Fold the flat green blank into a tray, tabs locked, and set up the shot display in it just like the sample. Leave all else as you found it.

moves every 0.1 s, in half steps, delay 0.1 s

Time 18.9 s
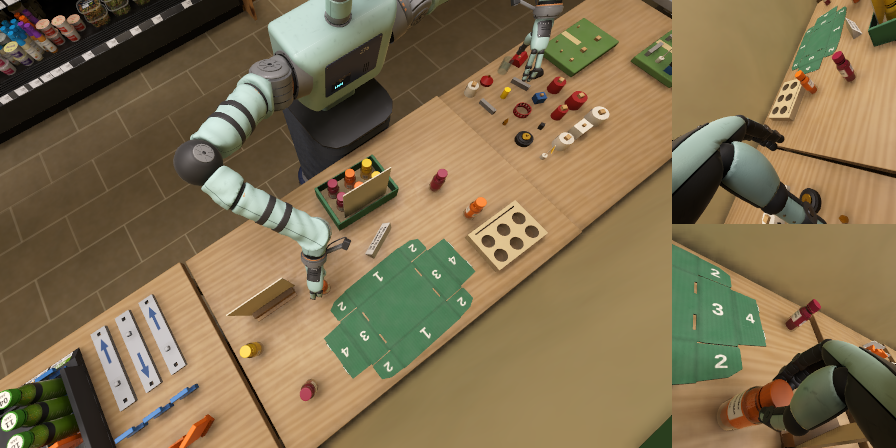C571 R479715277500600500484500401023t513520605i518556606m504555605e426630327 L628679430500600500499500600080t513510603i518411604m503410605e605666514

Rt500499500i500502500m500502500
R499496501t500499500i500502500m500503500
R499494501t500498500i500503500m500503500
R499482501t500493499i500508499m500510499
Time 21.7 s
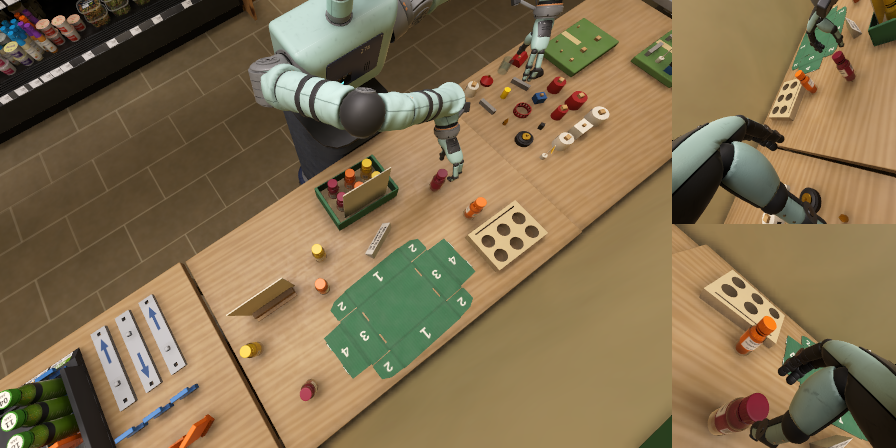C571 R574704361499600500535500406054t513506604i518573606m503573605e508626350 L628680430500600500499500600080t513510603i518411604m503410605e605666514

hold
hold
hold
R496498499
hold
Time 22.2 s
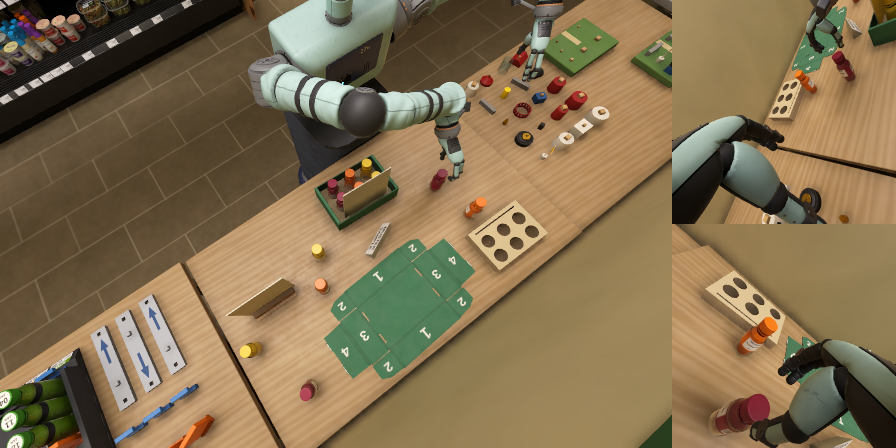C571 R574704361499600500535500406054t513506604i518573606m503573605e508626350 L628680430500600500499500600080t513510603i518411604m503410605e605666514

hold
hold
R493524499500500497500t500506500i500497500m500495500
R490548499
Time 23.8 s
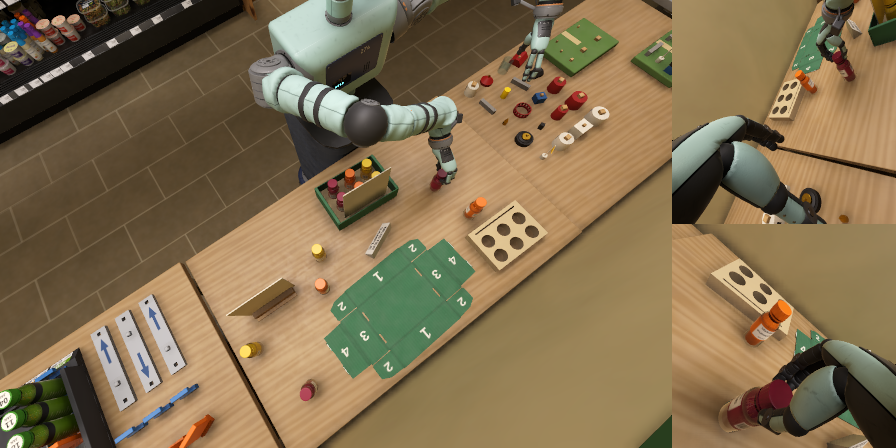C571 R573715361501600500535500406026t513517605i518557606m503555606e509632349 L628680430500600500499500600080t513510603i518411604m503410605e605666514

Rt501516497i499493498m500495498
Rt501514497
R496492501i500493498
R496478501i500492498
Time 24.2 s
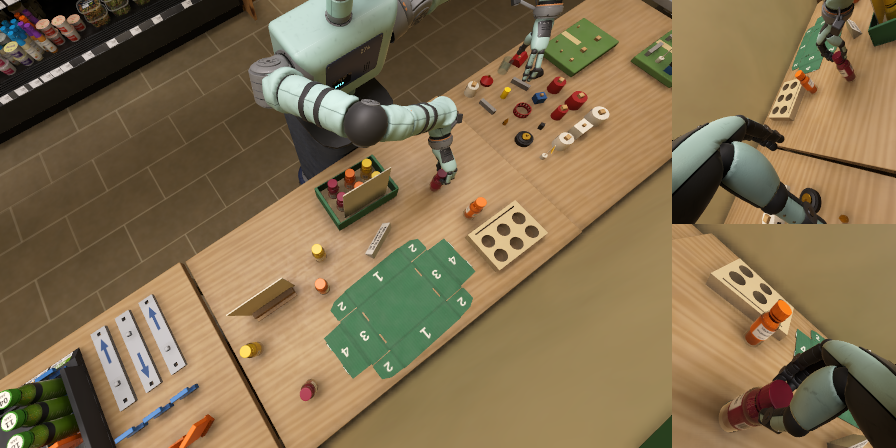C571 R573715361501600500535500406024t513519604i518556606m503554605e509632349 L628680430500600500499500600080t513510603i518411604m503410605e605666514

R492434494e480464491
R480398483e462442484
R452412457t501513497i499491497m500495498
R424446429t501515496i499490497m501494498
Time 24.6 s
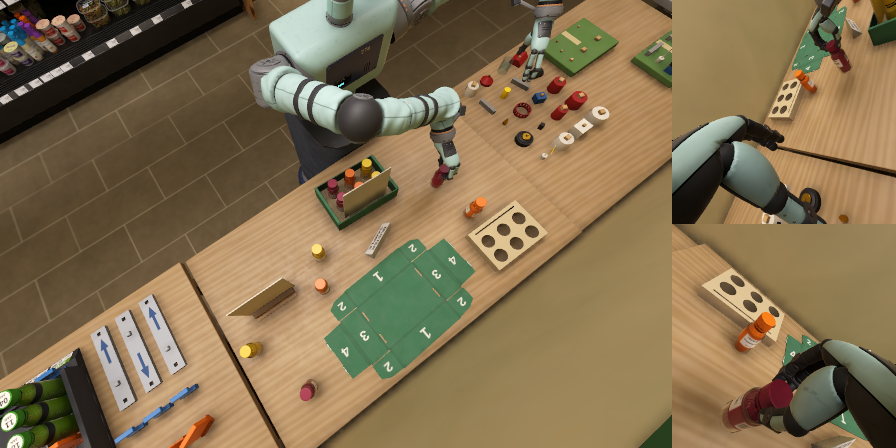C571 R571703359501600500535499406023t513519604i518556606m503554605e505625347 L629680430500600500499500600080t513510603i518411604m503410605e605666514

R408476414t501517496i499489497
R405492408
R405498408m500494498
R404498409
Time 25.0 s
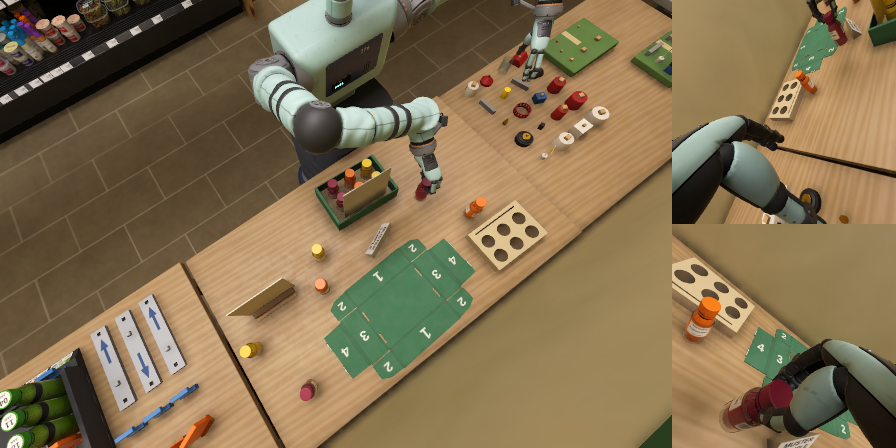C571 R553696342502600500536499407023t513519604i518555606m504554605e484618334 L628679430500600499499501600080t513510603i518411604m503410605e605666514

R403498411
R403498411
R405498411
R407498409
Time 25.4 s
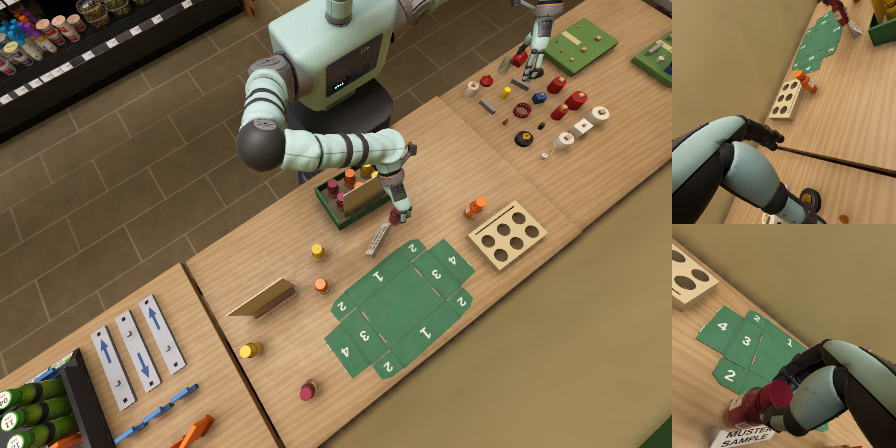C571 R532696322501600500536500407023t513520604i518555606m503554605e458618327 L628680430500600499499501600080t513510603i518411604m503410605e605666514

R405498411
R405500411
R405500411
R410506415
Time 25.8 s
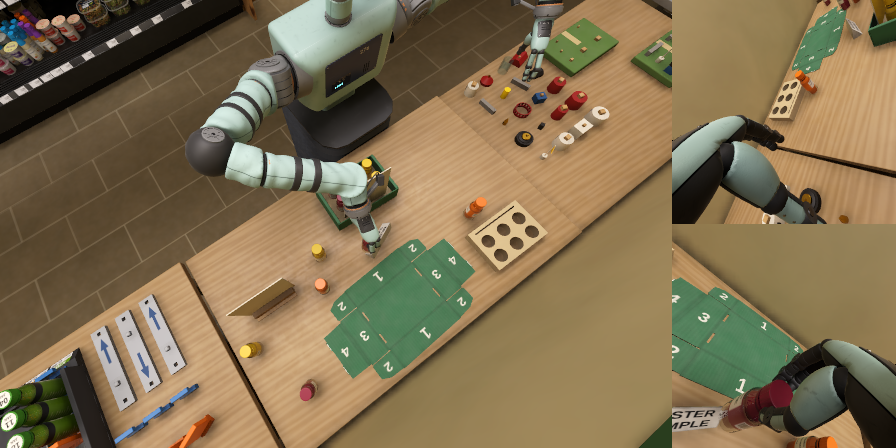C571 R511697302501600500536500407023t513520604i518555606m503554605e434621328 L628679430500600499499501600080t513510603i518411604m503410605e605666514

R429530435
R455552457
R480556480
R496550496
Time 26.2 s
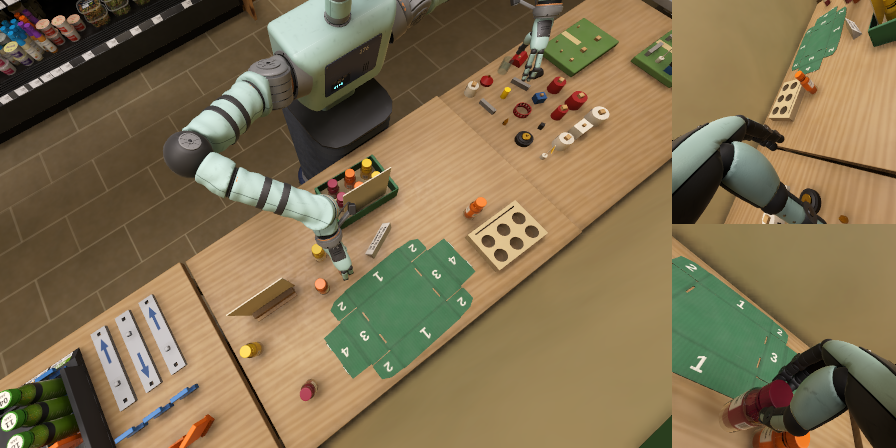C571 R496703287501600500536500407023t513520604i518555606m503554605e423627330 L628679430500600499499501600080t513510603i518411604m503410605e605666514

R500542503
R500534503
R499522501
R499512501
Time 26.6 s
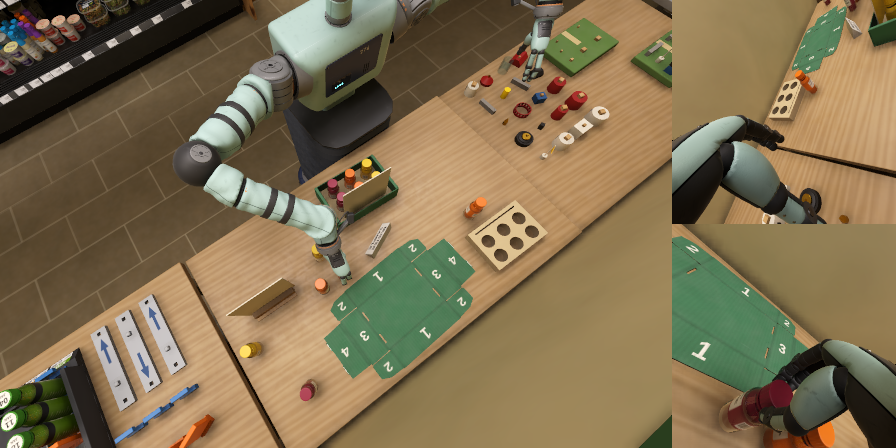C571 R496714287501600500535500406023t513520604i518555606m503554605e425631327 L628679430500600500499500600080t513510603i518411604m503410605e605666514

R499504501
hold
hold
Rt501512497i500492498m500495499
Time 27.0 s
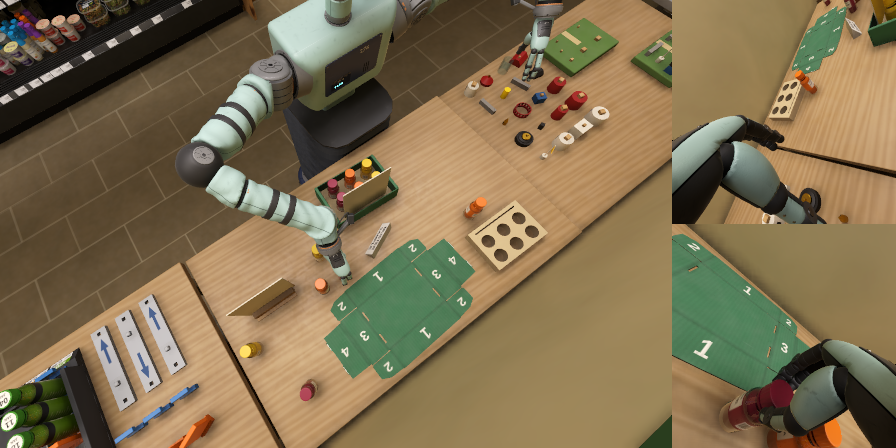C571 R496715287501600500535499407023t512520604i518555606m503554605e426632327 L628679430500600499499501600080t513510603i518411604m503410605e605666514

R497502500t500504499i500497499m500498499
R497500500t500499500i500501500m500501500
Rt500499500i500502500m500502500
Rt500499500i500502500m500502500
R497496503t500498500i500503500m500503500
R497482503t500495500i500507500m500507500
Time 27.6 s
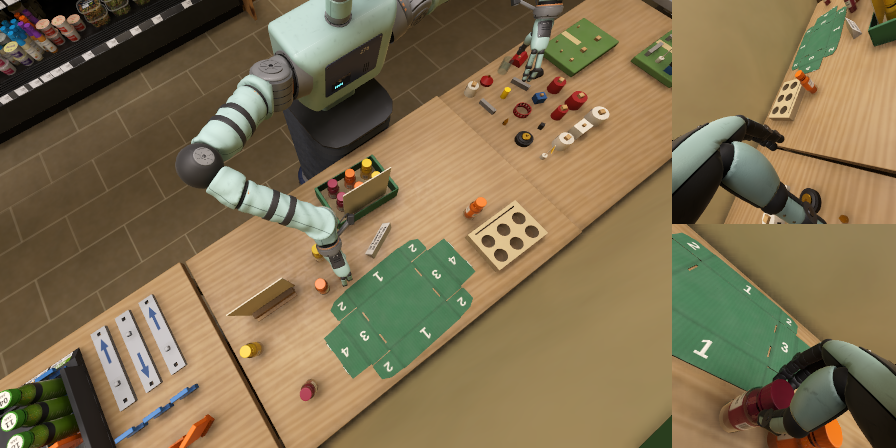C571 R496716287501600500535500406027t512517604i518558606m503556605e426632326 L628680430500600500499500600080t513510603i518411604m503410605e605666514

R504466504t500490500i500511500m500513500
R530444516t500489500i500513500m501514500e517470503
R559432531t500493500
R588452545
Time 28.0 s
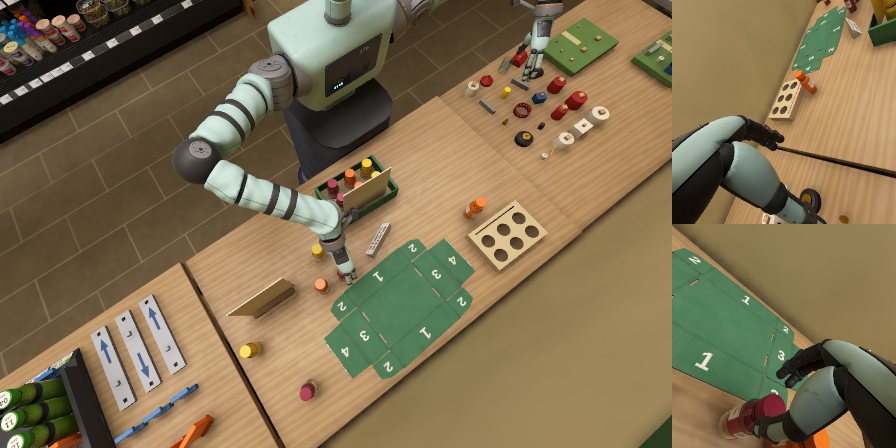C571 R500707289501600500535499406050t512507605i518570606m503569605e426629327 L628679430500600500499500600080t513510603i518411604m503410605e605666514

R607482554m500502500
R613496557
R613500557
R610498557
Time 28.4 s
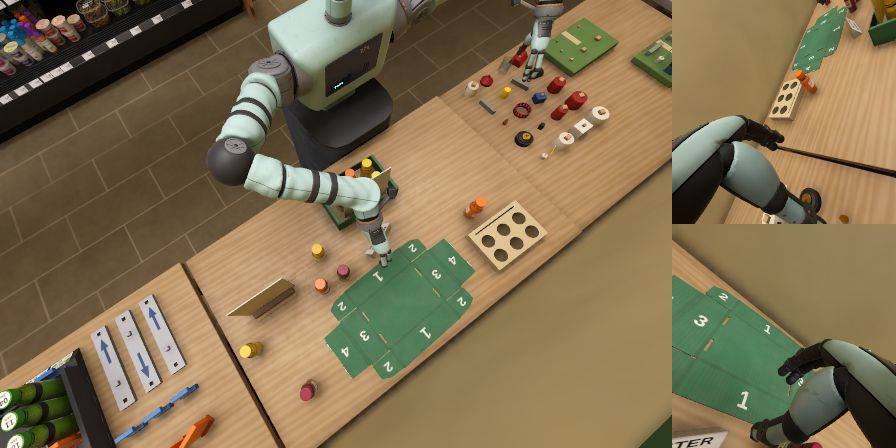C571 R524703300500600500535500406054t512506604i518573606m504572605e445625324 L628680430500600500499500600080t513510603i518411604m503410605e605666514

R610496557
R610496557
R610498557
R612498555
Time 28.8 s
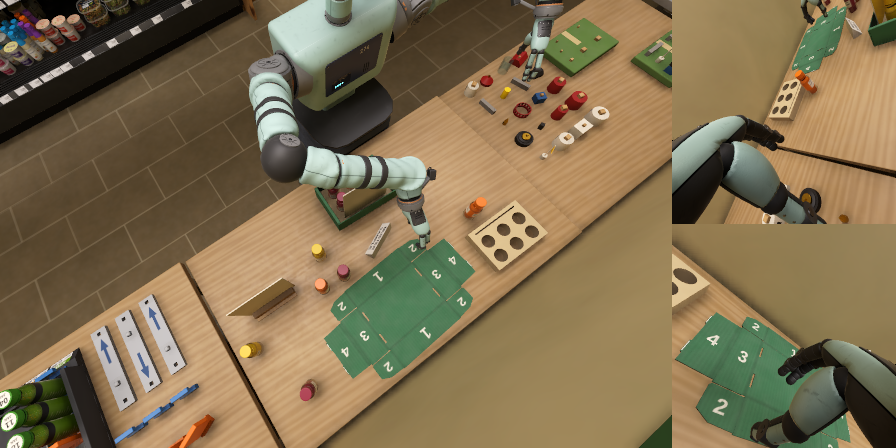C571 R549703312500600500535500406054t512506604i518573606m503572605e470626326 L628679430500600500499500600080t513510603i518411604m503410605e605666514

R610498554
R610498557
R609496555
R610496554
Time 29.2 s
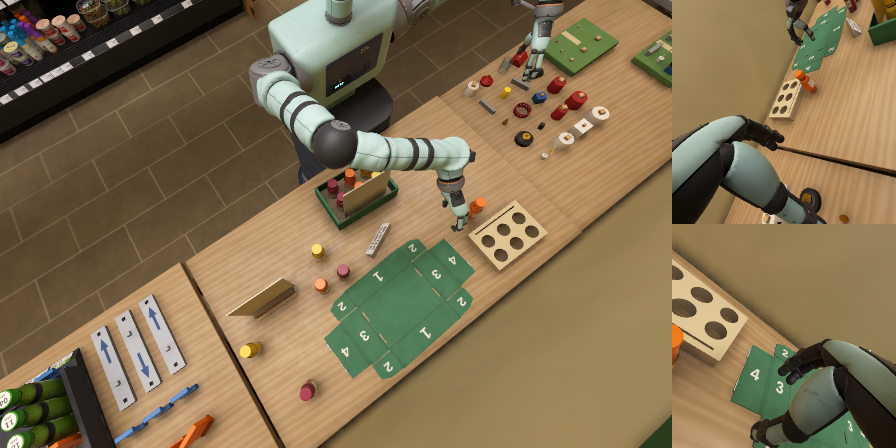C571 R575704325500600500535500406054t512506605i518573606m503572605e494630335 L628680430500600500499500600080t513510603i518411604m503410605e605666514

R609496553
R588496543
R559496528
R528496514
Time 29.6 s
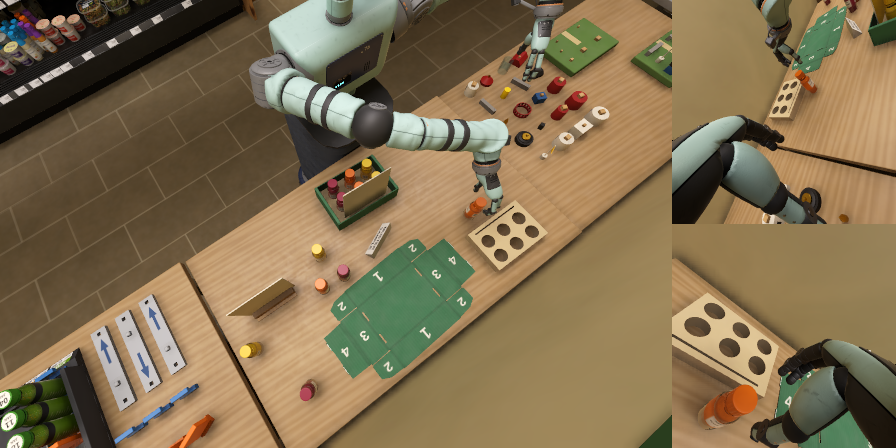C571 R596704335500600500535500406054t512506605i518573606m503572605e513639352 L629680430500600500499500600080t513510603i518411604m503410605e605666514

hold
hold
hold
R494526500t501503500i500499500m500497500
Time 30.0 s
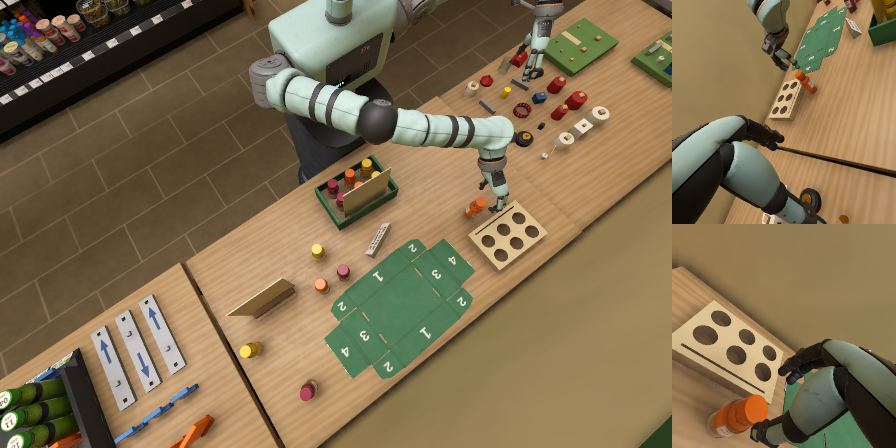C571 R599704336501600500535500406054t512506605i518573606m503572605e516641356 L628679430500600500499500600080t513510603i518411604m503410605e605666514

R493552501t501505500i500496500m500495500
R493550501m500495500
R494534500t500505500i500496500m500495500
R494518500t500505500i500496500m500495500
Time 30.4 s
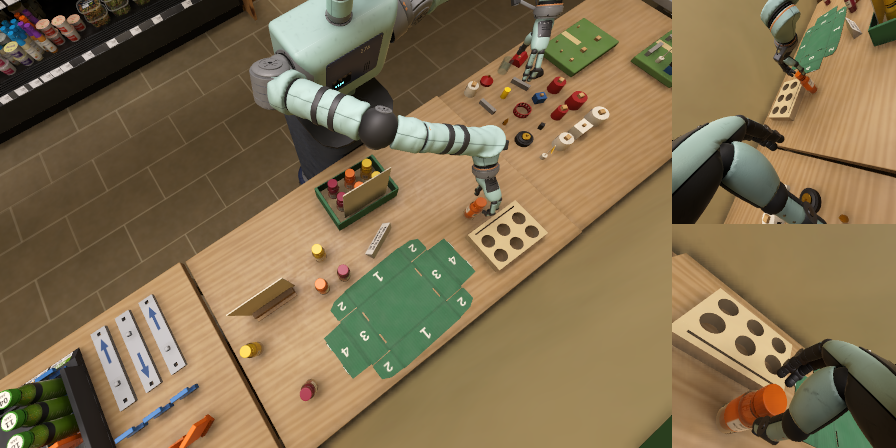C571 R598713336501600500535500407046t513510605i518569606m504568605e517646356 L628680430500600500499500600080t513510603i518411604m503410605e605666514

R496506501i500495500m500495500
Rt500504500i500495500m500495500
Rt500504500i500494500m500495500
Rt500504500i500494500m500495500
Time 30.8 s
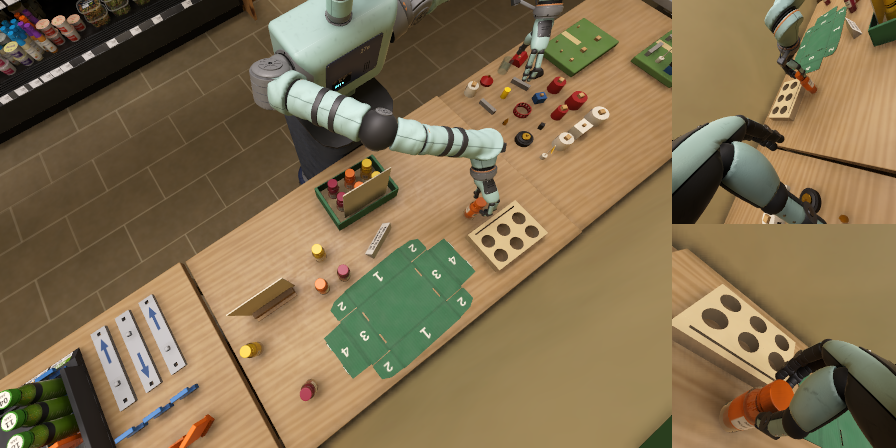C571 R598715336501600500535500406036t513515605i518564606m504562605e517648356 L628679430500600500499500600080t513510603i518411604m503410605e605666514

Rt500504500i500494500m500495500
Rt500504500i500493500m500495500
Rt500504500i500494500m500495500
Rt499500500m500499500
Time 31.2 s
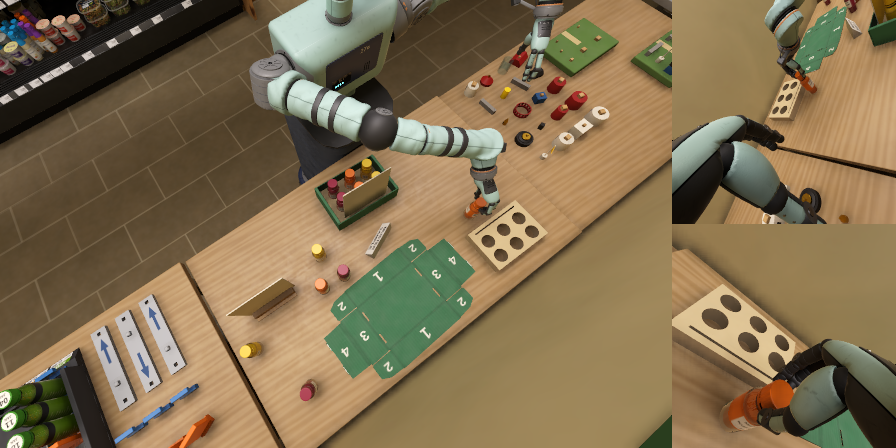C571 R598715336501600500535500406026t513518605i518557606m504556606e517648356 L628680430500600500499500600080t513510603i518411604m503410605e605666514

Rt500507499i499496499m500498499
Rt501514497i499493497m500497498
Rt502519495i499490496m500495498
R497492500t501517495
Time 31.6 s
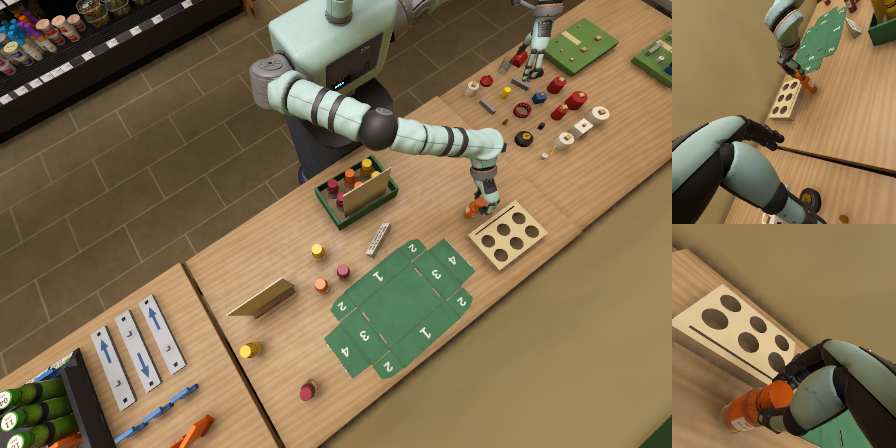C571 R598715336501600500535500406024t513519605i518555605m503555605e517648356 L628680430500600500499500600080t513510603i518411604m503410605e605666514

R494478500500502500500t501517496i499488497m500493498
R487434499500512500500
R473398493500524500500
R436410481500530500500
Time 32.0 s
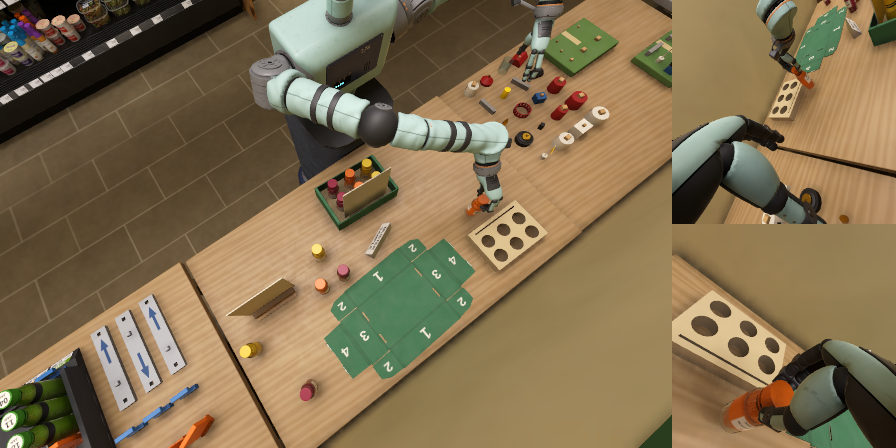C571 R597706336501600500529499404023t513519605i517555606m503555605e517644356 L628680430500600500499500600080t513510603i518411604m503410605e605666514

R398446469501532501500
R378474460501532501500
R371490459501532501500
R371496459501532501500e424466446
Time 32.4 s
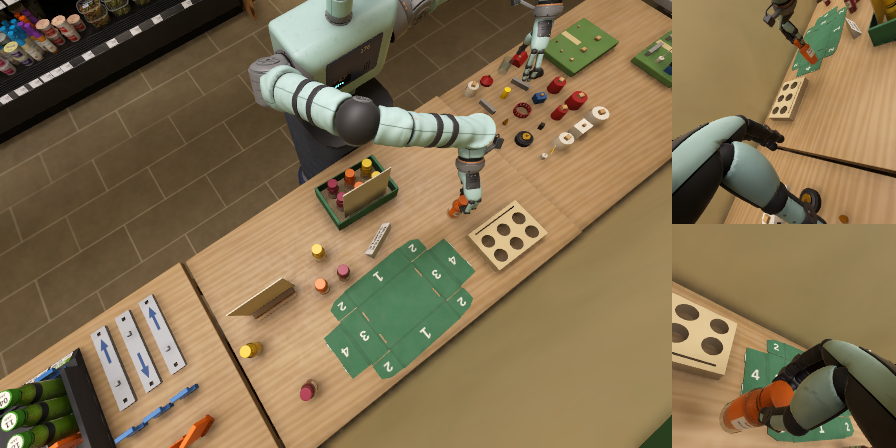C571 R576696329502600500507500400023t513519605i517555606m503555605e505627346 L628679430500600499499501600080t513510603i518411604m503410605e605666514

R371498459501534501500e421476449
R373498460500534503500
R370498460500534503500
R370498460501534501500
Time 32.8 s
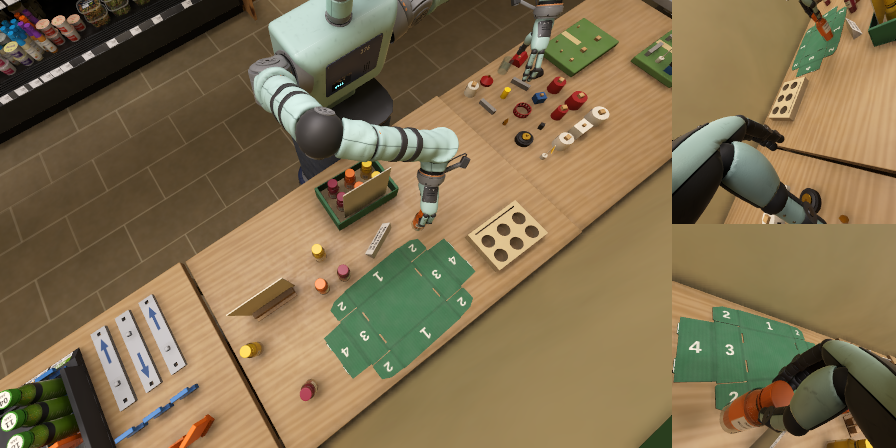C571 R548696320502600500482500402023t513519605i517555606m503555605e487620335 L628680430500600499499501600080t513510603i518411604m503410605e605666514

R371498459501532501500
R371500459500532503500
R371500459500534503500
R373500460501534501500
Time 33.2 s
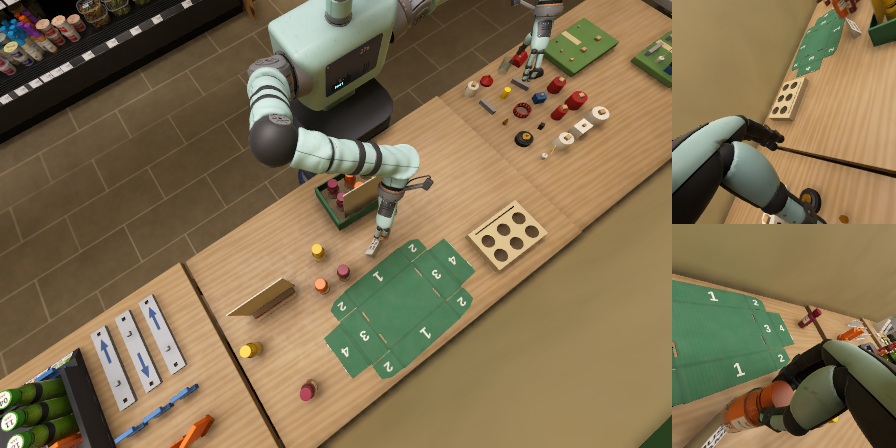C571 R521697311502600500459500409023t513519605i517555606m503555605e467616329 L628679430500600499499501600080t513510603i518411604m503410605e605666514

R378508463501532501500
R404530472500528503500
R436552481500524503500
R467558490500514500500
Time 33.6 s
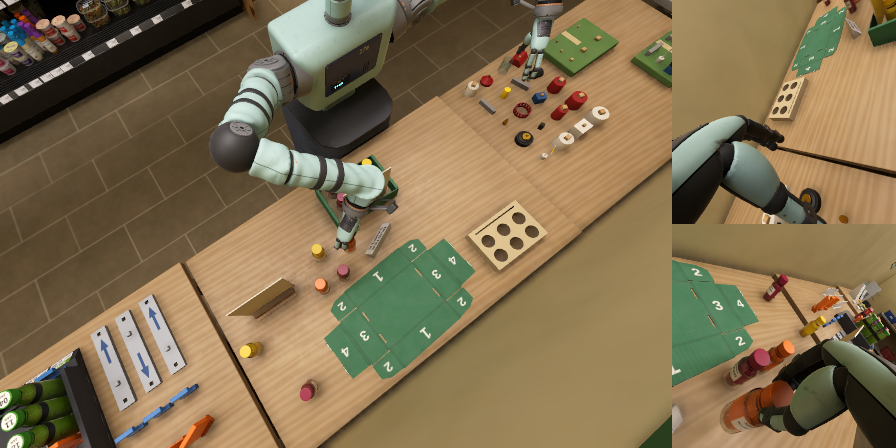C571 R498702305501600500440501420023t513519605i517555606m503555605e450617327 L628679430500600499499501600080t513510603i518411604m503410605e605666514

R490552496500504500500
R499542501t500518495m501494498
R497534503
R496522501
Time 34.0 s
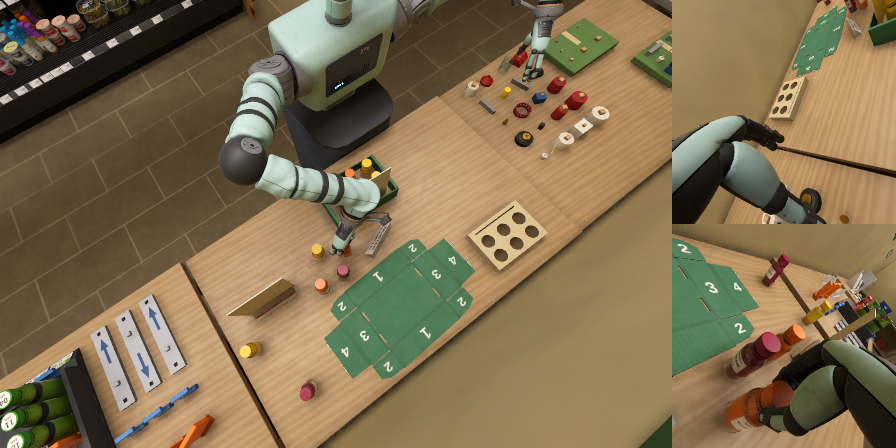C571 R496713304501600500437501423023t513519605i517555606m503555605e451624324 L628680430500600500499500600080t513510603i518411604m503410605e605666514

R496514501
hold
hold
hold
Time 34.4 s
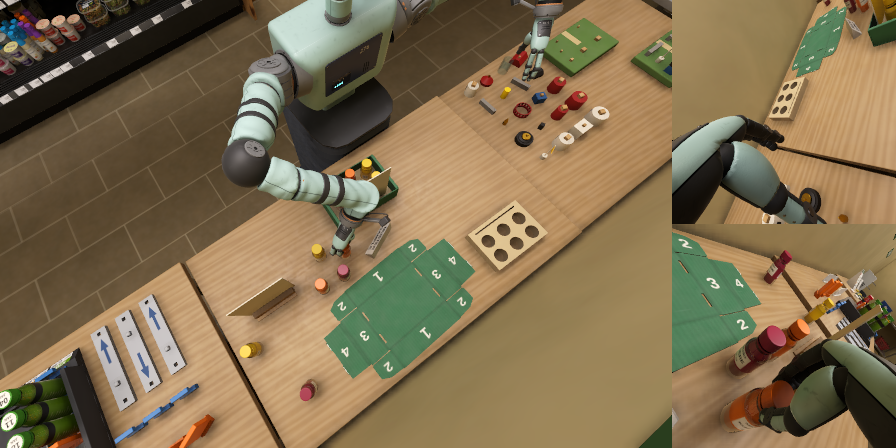C571 R496715304501600500436500423023t512519605i517555606m503555605e452626323 L628680430500600499499501600080t513510603i518411604m503410605e605666514

Rt501513497i500492498m500496499 L494502469500496500500t500498501i500502501m500503500
R497502500t500505499i500497499m500499499 L490510439500492500500t500492501i500508501m500508500
R499502499t500499500i500501500m500501500 L486516407500488500500t500489501i500511501m500512500
Rt500499500m500501500e501502499 L482520385500484500500t500488500i500512500m500512500e541430436
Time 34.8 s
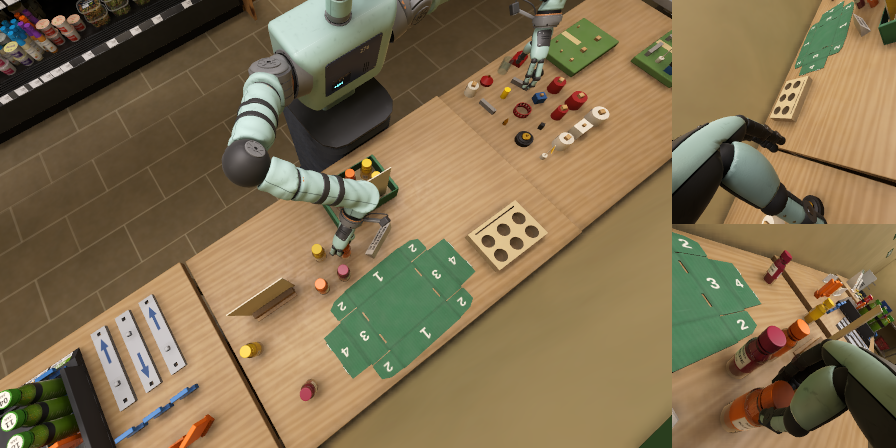C571 R496715304501600500436500423024t512518605i518555606m503555605e452626323 L627682421500600500495500600077t513506604i518417606m503416605e607663511

R497500500t500498500i500502500m500502500 L483520387499482499500t500493500i500505500m500503500e544446425
R497498500t500498500i500503500m500503500e499502499 L486518395496484499500t500490500i500505500m500503500e544512411
R497486500t500495500i500507500m500507500e496498501 L486518392496484499500t500497500m500503500e544560391
R497468503t501491500i500512500m500511500 L482520383497484500500t500497500i500504500m500505500e538568371
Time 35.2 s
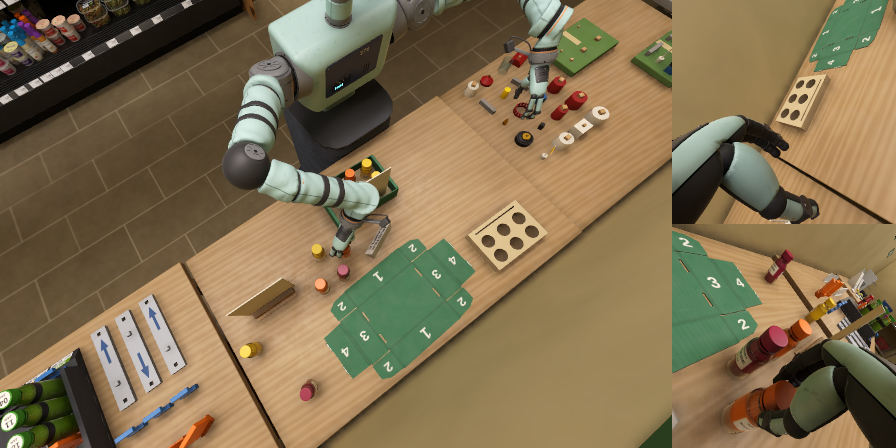C571 R496716303501600500437501423030t512516605i518558606m503558605e452627323 L625687397500600500482500598057t513494605i518426606m504423605e617655495

R486438503500492500500t501493500i500509500 L480522378497484500500t500495500m500501500e526560364
R473400501500480500500t501498500 L480520376499482499500t501484499i500509500m500504500e512550364
R439398501500472500500 L479518377497482497500t500501500i500501500m500502500
R402420504500468500500 L478520378497482497500i500499500
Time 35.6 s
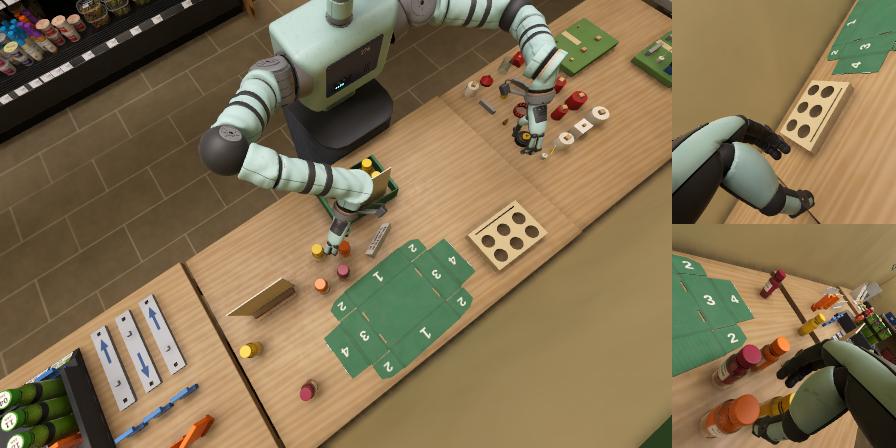C571 R492700304501600500445500417046t513509605i518568606m503568605e443619327 L622693370499600501470499595042t513485604i518432606m504427605e622667467

R383440507500466500500e330526559 L478522378499482499500i500496500
R377450507501466501500e319572573 L479522377499484499500
R376452505500466503500 L483528378497482497500
R373452505499466501500 L486538384497482497500
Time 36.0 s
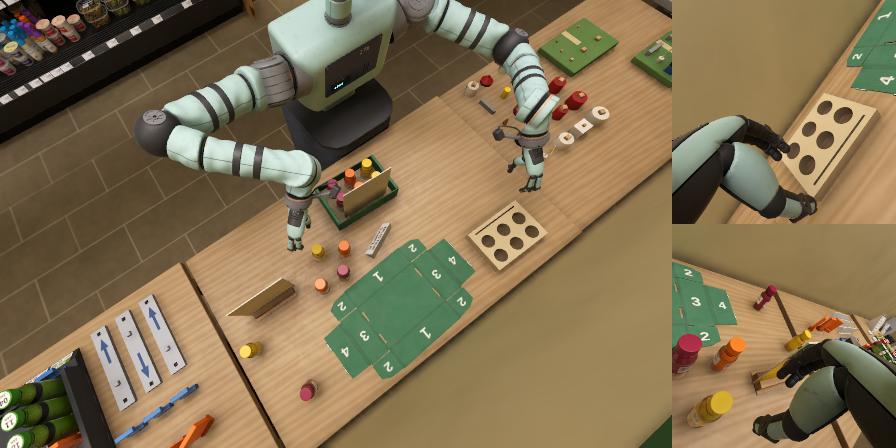C571 R467687305502600500468501405045t513510605i518568606m503568605e407624341 L617698343499600501458499591051t513493605i518429606m504428605e617672439

R374450507499466501500 L487566414499482499500
R377452507500468503500e423572627 L492594452497482497500
R395458508500472503500e456528606 L499596482496486499500
R422464507499478501500e476502581 L500576497497490500500
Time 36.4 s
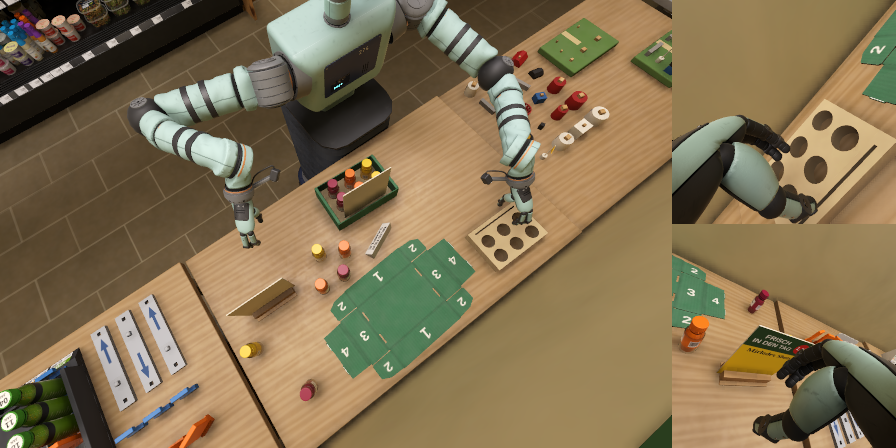C571 R440677306502600500493501400045t513510605i518568606m503568605e382645369 L615715327500600501446500584052t513493605i518429606m504428605e606677421

R455476506499488501500e490492544 L500546503499494499500
R482490501 L501518501
L500502500
hold
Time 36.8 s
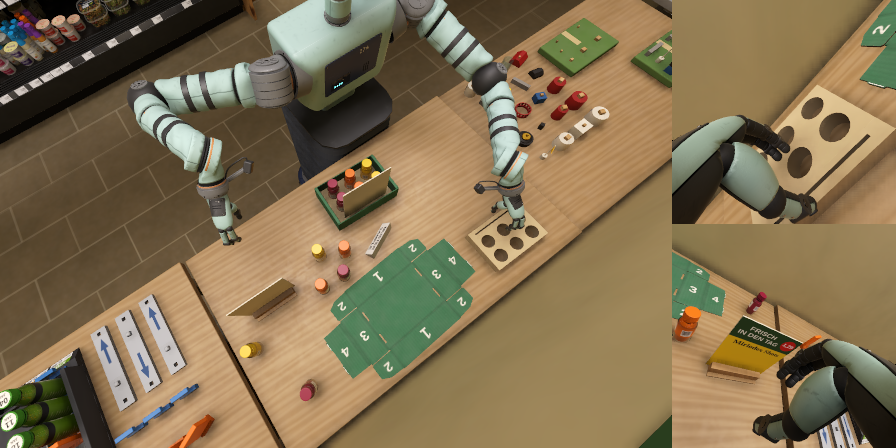C571 R432674306501600500501500400045t513510605i518568606m503568605e378645381 L615724327501600500443501582052t513493605i518429606m504428605e604682421

hold
hold
R503496506
R504496507 L501496507
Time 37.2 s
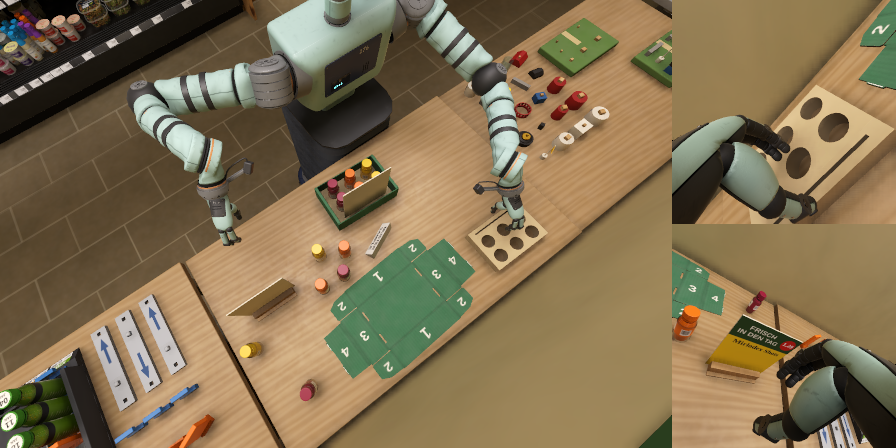C571 R432674306501600500501500400045t513510605i518568606m503568605e378645381 L615724327501600500443501582052t513493605i518429606m504428605e604682421

hold
hold
hold
L497524506500498500500t500495500i500504500m500505500
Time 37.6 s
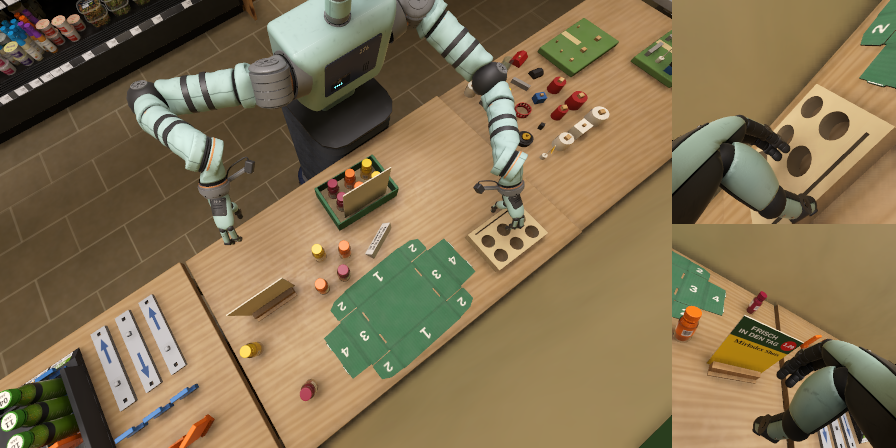C571 R432674307501600500501500400045t513510605i518568606m503568605e378645381 L616724327501600500443501582052t513493605i518429606m504428605e604682421

L494552508
L499550507t500495500i500504500m500505500
L501536504t500495500i500505500m500505500
L500520503i500505500m500505500
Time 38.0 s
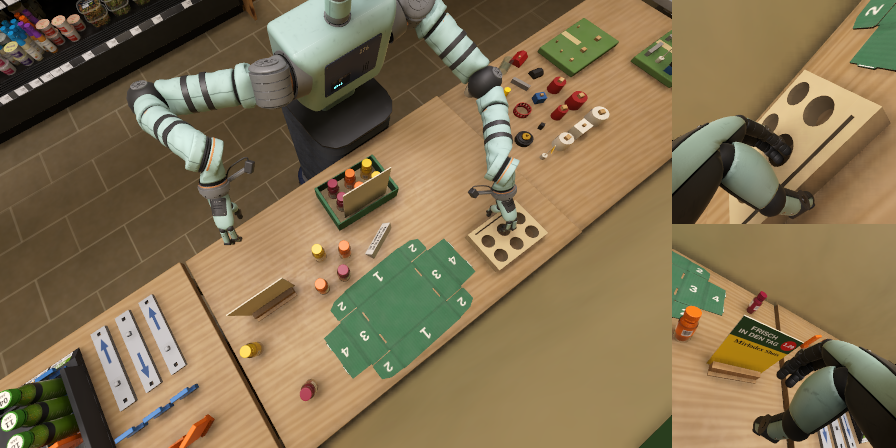C571 R432674307501600500501500400045t513510605i518568606m503568605e378645381 L615733328501600500442500582043t513488605i518433606m504433605e602686422

Lt500496500i500505500m500505500
Lt500496500i500506500m500505500
L500498503t500496500i500506500m500505500
L500498503t500496500i500506500m500505500
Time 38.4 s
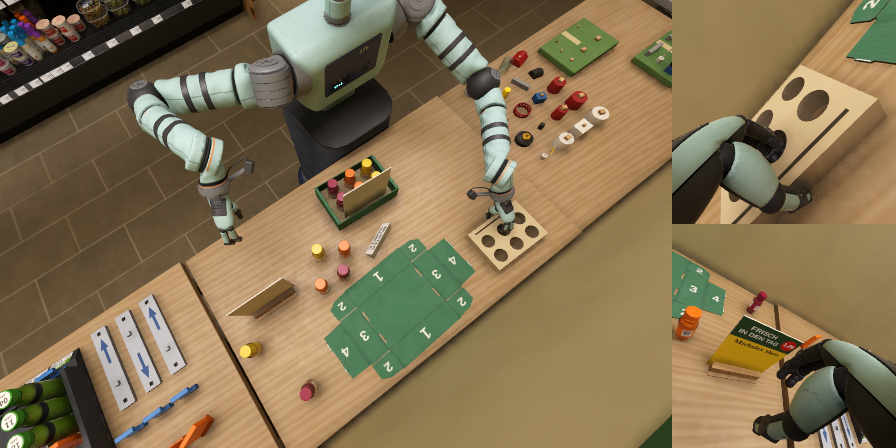C571 R432674307501600500501500400045t513510605i518568606m503568605e378645381 L615735328501600500442501582031t513484605i518439606m504440605e602687422

Lt500496500i500506500m500505500
Lt500498499i500503499m500501499
Lt500492498i500505498m500502499
Lt501487497i500507498m500503499
Lt501485497i500508498m500504499
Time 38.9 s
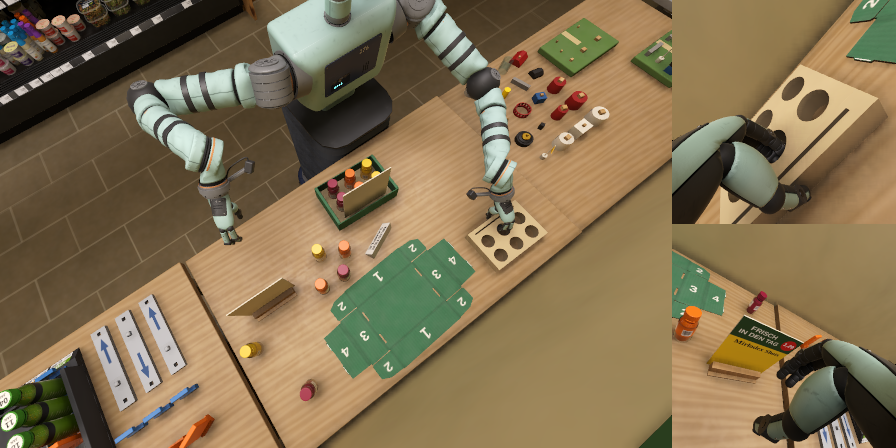C571 R432674307501600500501500400045t513510605i518568606m503568605e378645381 L615735328501600500442500582026t513482604i518443605m504442605e602687422

Li500509498
Lm500505498
L500492503
L500478503
L500434503499506501500
L500390503499514501500
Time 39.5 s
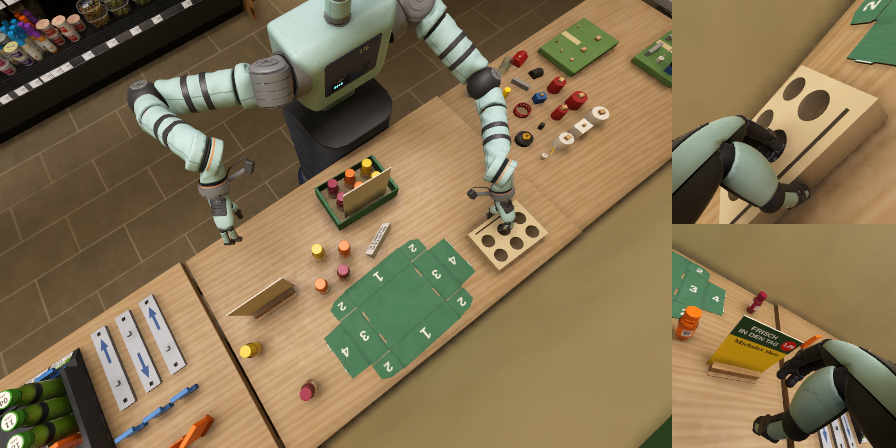C571 R432674307501600500501500400045t513510605i518568606m503568605e378645381 L615733328501600500442500582026t513481604i518443605m504443605e602687422

L501370504500522500500
L500368506500530500500
L499368504500534500500
L499368504500534500500
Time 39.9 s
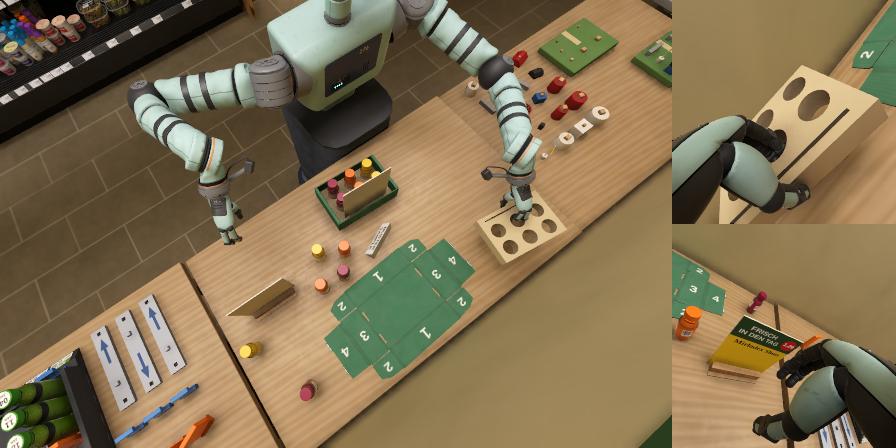C571 R432674307501600500501500400045t513510605i518568606m503568605e378645381 L615708328500600499456501590026t513481604i518443605m504443605e608677423

L493368504500534500500
L479376504500534500500
L439410504500534500500
L402448507500534500500
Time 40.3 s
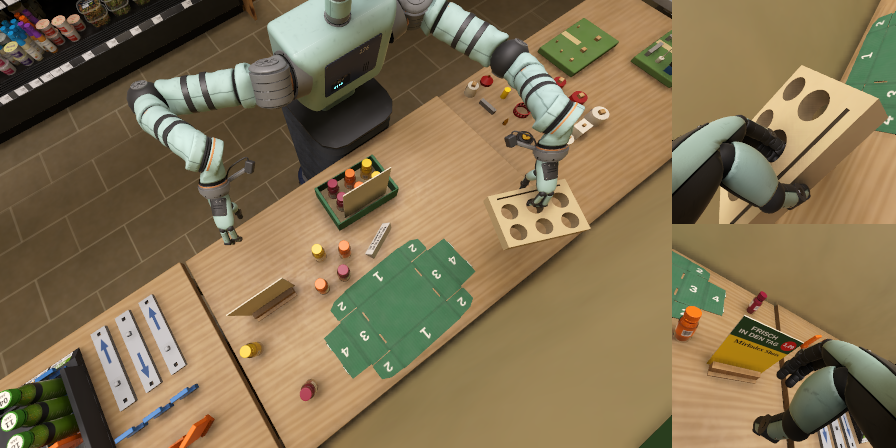C571 R432674307501600500501500400045t513510605i518568606m503568605e378645381 L612681328500600499481501598026t513481604i518443605m504443605e609663420

L383476507500534500500
L374492507500534500500
L373498508501532501500
L371500510501534501500
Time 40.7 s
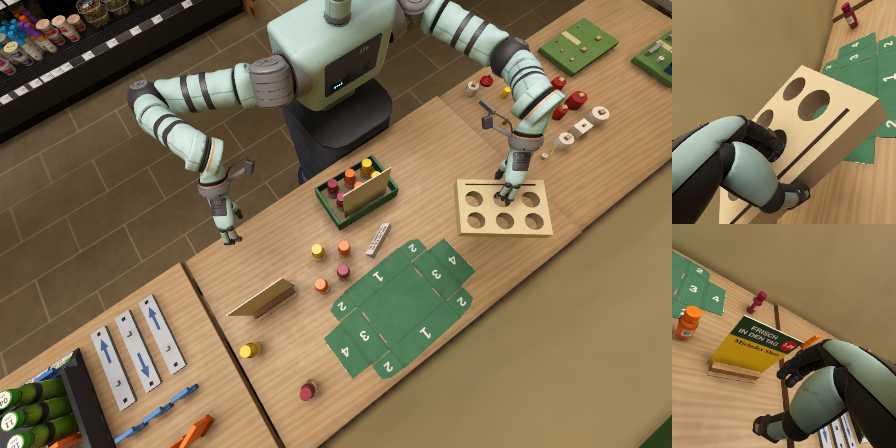C571 R432674307501600500501500400045t513510605i518568606m503568605e378645381 L588674329501600499507501600026t513481604i518443605m504443605e607661417

L370500508501534501500
L371500507500534503500
L371498507499534501500
L373498508500534500500
